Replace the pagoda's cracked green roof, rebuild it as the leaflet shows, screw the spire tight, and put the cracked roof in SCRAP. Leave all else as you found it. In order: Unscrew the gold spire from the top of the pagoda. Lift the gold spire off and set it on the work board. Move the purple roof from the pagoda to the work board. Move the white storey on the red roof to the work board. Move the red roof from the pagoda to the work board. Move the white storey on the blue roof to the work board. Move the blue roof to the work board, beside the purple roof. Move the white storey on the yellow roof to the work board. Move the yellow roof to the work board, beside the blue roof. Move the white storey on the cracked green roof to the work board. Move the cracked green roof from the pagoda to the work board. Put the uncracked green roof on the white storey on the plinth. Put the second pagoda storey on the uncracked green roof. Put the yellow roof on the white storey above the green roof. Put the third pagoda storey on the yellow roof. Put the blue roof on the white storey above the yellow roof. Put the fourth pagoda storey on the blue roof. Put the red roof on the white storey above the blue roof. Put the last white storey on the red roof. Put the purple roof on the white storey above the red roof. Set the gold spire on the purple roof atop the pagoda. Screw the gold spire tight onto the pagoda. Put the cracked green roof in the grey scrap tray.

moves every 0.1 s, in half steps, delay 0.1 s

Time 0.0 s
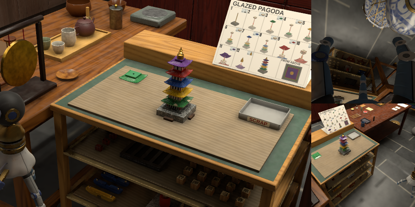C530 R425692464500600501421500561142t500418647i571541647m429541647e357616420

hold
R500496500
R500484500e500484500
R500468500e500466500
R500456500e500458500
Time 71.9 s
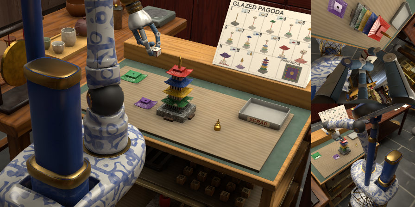C530 R498674645541589479576454454028t500517621i522509650m477510650e461593582

R451582487
R472596492
R487602497
R494602498
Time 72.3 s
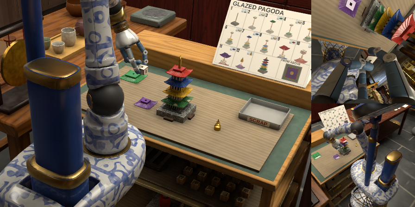C530 R490694643541589478575454453028t500517621i523509650m477510650e456596588

R496602499
R497602500
R498602499
R498600499
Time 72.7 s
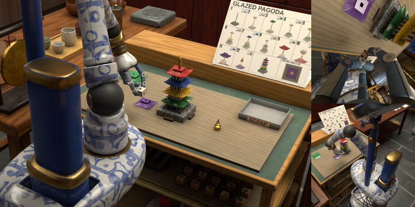C530 R490714643541589477575453453028t500517621i523509650m477510650e452601598

R498594499
R498584499
R500560500
R500534500
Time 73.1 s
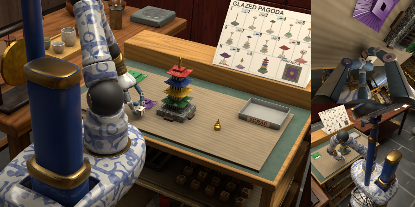C530 R490734642541589477575454453028t500517621i523509650m477510650e448612611

R498516499
hold
hold
Rt500499501i508504500m494504500
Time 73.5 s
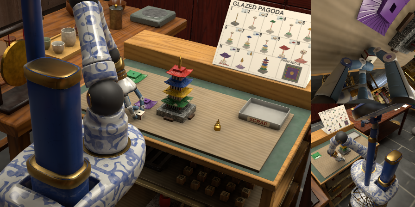C530 R489737642540589478576454453028t500517621i523509650m477511650e447615613

Rt500499502i509505500m490506500
Rt500499503
Rt500500501i507505499m493504499
Rt500501498i501503498m499501498
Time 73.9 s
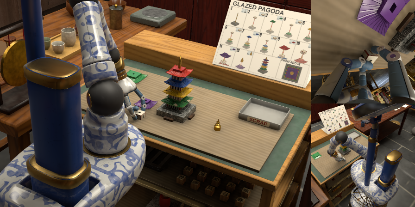C530 R489737642540589478576454453041t500516624i531514650m469516650e447615613

Rt500501497i499502498m502500498
Ri498501498m502500498
hold
Ri499501499m501501499
Rm500501499
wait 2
R500480500t500500501
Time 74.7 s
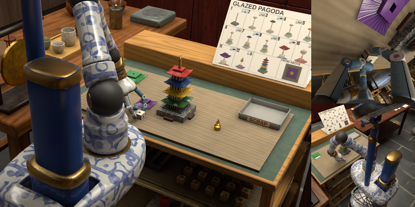C530 R489737642540589478576454453040t500517621i529517647m471517647e447615613

R502458501
R506434508t500499502
R513416516
R522412527
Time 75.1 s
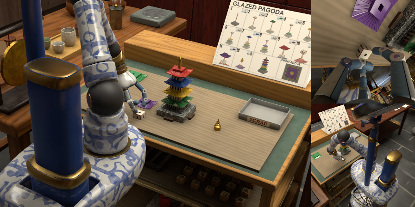C530 R490726644540589479576455453040t500516623i529517647m470517647e450607606

R531414537t500501498
R535414543497498500500t500501497
R536414544
R536416544
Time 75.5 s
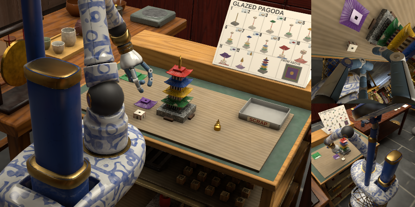C530 R497707652540589478576455454040t500517621i529517647m470517647e455603602

R537416542497500500500
R544418538
R552426528
R568450503
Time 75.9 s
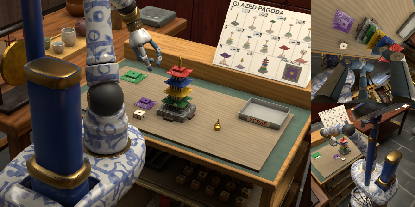C530 R505689660539589477577455455040t500517620i529517647m470517647e460603602

R580480476500500500500t500500501
R578506464
R565524464t500500502
R543532474
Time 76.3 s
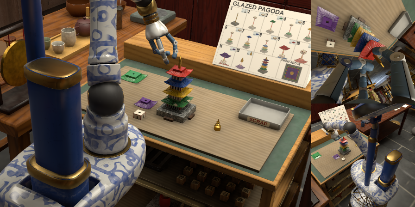C530 R520685657539589477577455455040t500517621i529517647m470517647e465602601

R523530485t500499502
R508518494t500499502
R501506498
Rt500500498
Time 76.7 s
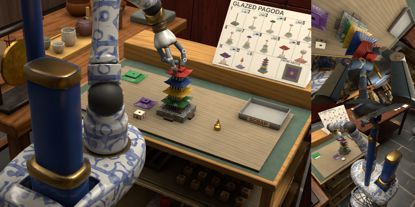C530 R526692653539589477577455455040t500516624i529517647m470517647e467602602

hold
Rt500500497i491495500m508495500
Rt500500498i492496501m508495501
Ri492495501m508495501
Ri492495500m508495500
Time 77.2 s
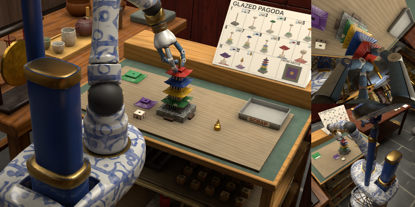C530 R526691653540589477577455455033t500516620i525515649m475514648e467602602

Ri490494499m510495499
Ri489494498m511495498
Rt500500501i490495498
hold
Rt500500502m510496498
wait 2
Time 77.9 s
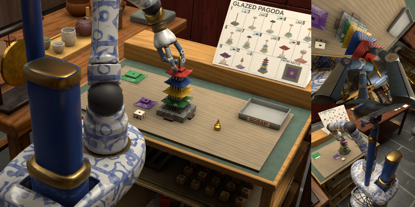C530 R526691653540589477577454455031t500516622i525513650m476513650e466602602

R503502500
R505492497
R504470498
R501444498
R501426498t500499498
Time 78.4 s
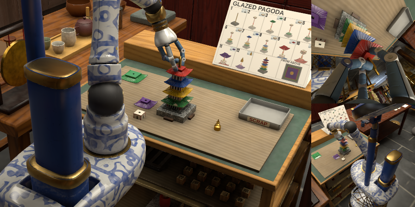C530 R527688653539589477577455455029t500516623i524511650m476510650e467601600

R502418501t500500497
R500432500
R500452500t500501499
R500476500
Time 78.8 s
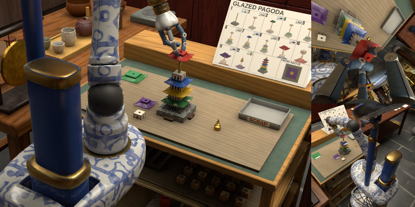C530 R527671653539589478577455455029t500516619i524510650m477510650e468598595

Rt500500501
hold
hold
R494498519498500499500
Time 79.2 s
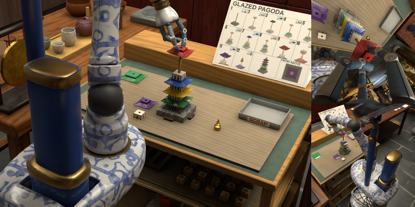C530 R527669653539589477577455455029t500516620i524510650m477510650e468598595

R488496542
R477494570497502500500
R472494589497502497500
R470504598497502497500
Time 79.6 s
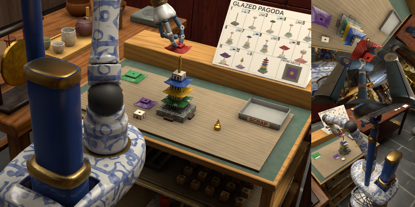C530 R524668661539589476577454455029t500516621i524510650m477510650e467602602

R468514596497502497500
R472538589
R476562574498502499500
R483582554
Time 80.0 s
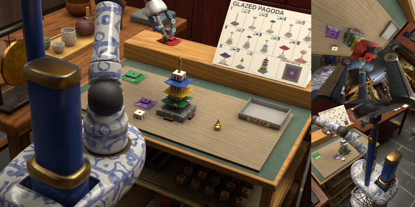C530 R516672682541587473575451455029t500516621i524510650m477510650e467618621

R490596536
R495602522
R496604515
R495604512
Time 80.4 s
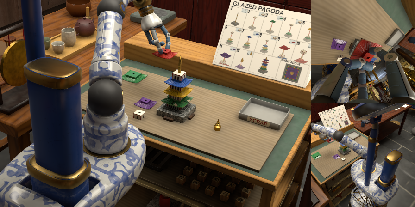C530 R513695691541587472574451455029t500516620i524510650m477510650e467633631

R497604510
R498602509
R498602509
R498596509
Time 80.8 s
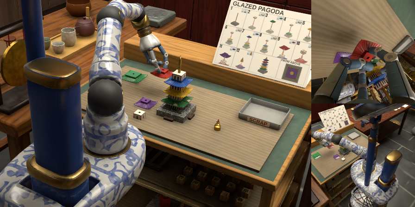C530 R513718693541587472574451455029t500516620i524510650m477510650e467644636

R498586506
R499562502
R500536500
R500516500
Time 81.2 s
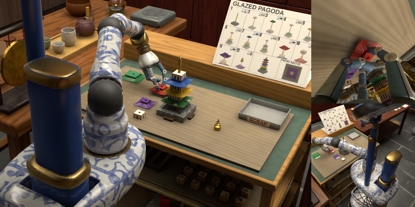C530 R512734695541587472574451455029t500516621i524510650m477510650e467651638

hold
hold
hold
Ri510506500m490506500
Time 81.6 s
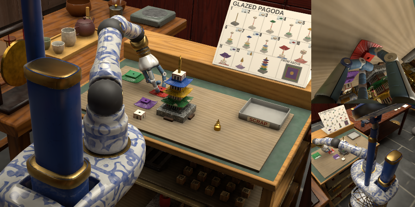C530 R512736695541587473574451455029t500516620i524511650m476510650e467652638

Ri509505500m491505500
Ri509505499m491505499
Rt500500501i507505499m493505499
Ri502503498m498503498
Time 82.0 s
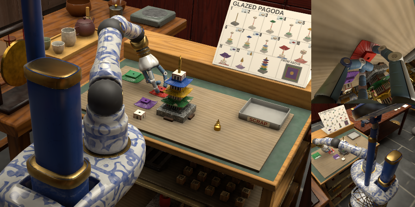C530 R512736695541587473575451455043t500516621i533516649m467516649e467652638

R500500500t500500502m500503498
Ri499501498
Rt500500502i499501499
Rt500500501m500500499
Rt500500498m500500499
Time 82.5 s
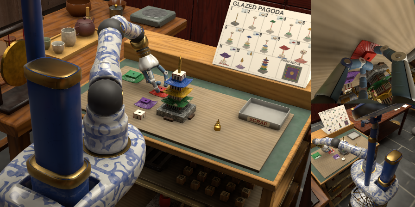C530 R512736695541587473575451455044t500516622i533519647m468518647e467652638

hold
Rt500500497
R500496500
R500478500
R500456497
R496430483
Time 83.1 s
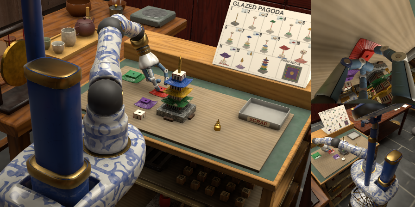C530 R512731695541587473575451455044t500516620i533519647m468518647e467649637

R493410468500498500500
R490408450502498501500t500500501
R488414434
R486418427502500501500t500500501
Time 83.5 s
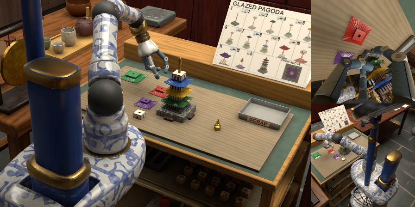C530 R511714686540588475575452455045t500516620i533519647m468518647e463634631

R486418427502498501500t500500502
R490420426502498501500
R498426425500500503500t500500502
R527446425499500502500
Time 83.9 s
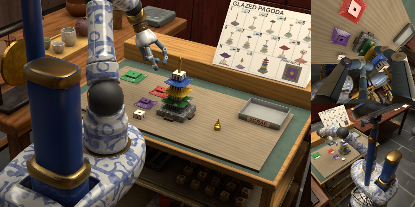C530 R509695668540589478577455455044t500516623i533519647m468518647e459609611

R555472429t500500498
R572500437
R570520452
R549532471t500500498
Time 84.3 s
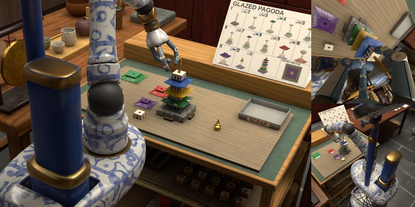C530 R523694655539589477577455455045t500516621i533519647m468518647e464603604

R524534484500500500500t500500499
R509522492
hold
Rt500500501
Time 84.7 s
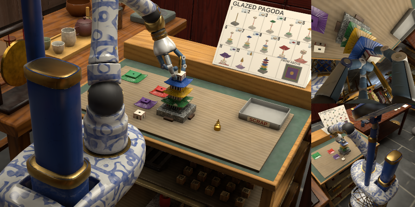C530 R526699653539589477577455455045t500516620i533519647m468518647e465604605

hold
Rt500500501i492496499m509495500
Rt500500501i491495500m508496501
Rt500500502i491495501m508496502
Ri492495501m509495501
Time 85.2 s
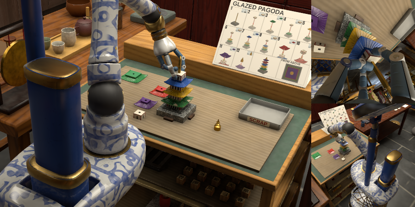C530 R526699653539589477577455455036t500516622i527515648m473515648e465604605

Rt500500502i492496501m509495500
Ri490495499m511494498
Rt500500498i489496498m511495497
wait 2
Rt500500499
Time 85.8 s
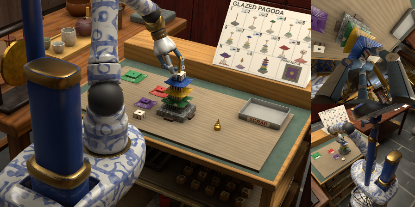C530 R526698653540589477577454455033t500516621i526513650m475513650e465604605

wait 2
R501490498
R504474498
R503446500
R500424500
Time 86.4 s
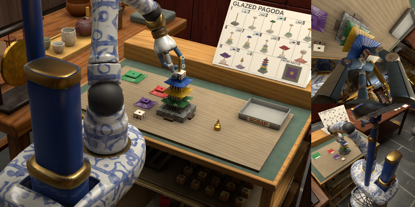C530 R527696653539589477577454455033t500516621i526512650m474511649e466603604

R500410500
R500408500
R500426500
R500450500
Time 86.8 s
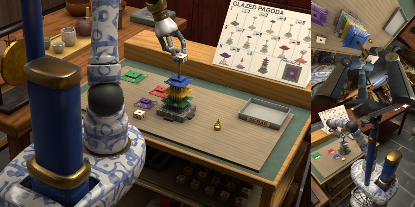C530 R527675653539589478577455455032t500517621i526512650m474511649e467598596

R502474501
hold
hold
hold
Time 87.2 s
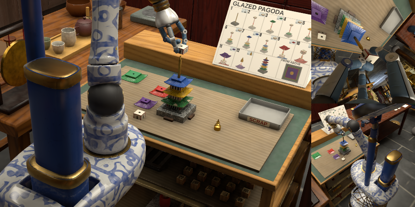C530 R527670653539589478577455455032t500516621i526512650m474511649e467598595

R479498500
R453496500
R423494501498498499500
R404494502498496499500
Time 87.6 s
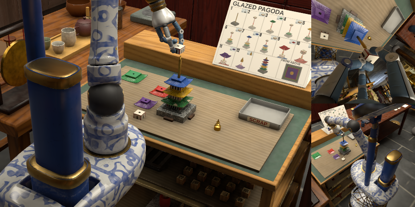C530 R522670653539589477577455455032t500516621i526512650m474511649e465597594

R395504503498496499500
R395516503499496502500
R402536504499496502500
R414556503
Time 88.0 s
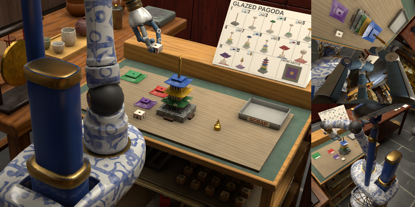C530 R500671653541589478578454458032t500516621i526512650m474511649e460596589

R429578503
R446592502
R460598500
R466600500
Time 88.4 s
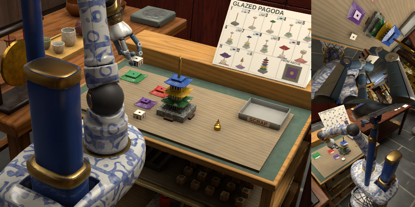C530 R483690653541588478578453459032t500516621i526512650m474511649e452600595

R467602501e465534541
R470602501
R470602501
R470602501
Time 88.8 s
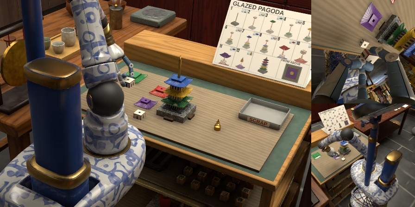C530 R477711653541588478578453459032t500516621i526512650m474511649e446606602

R476596501
R482588500
R491564498
R498538499
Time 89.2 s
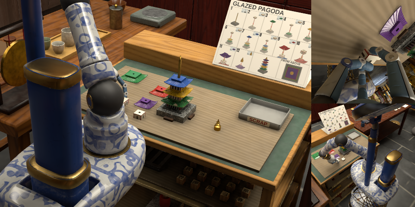C530 R471732653541588478578453459032t500516621i526512650m474511649e439617612

R500518500
hold
hold
hold
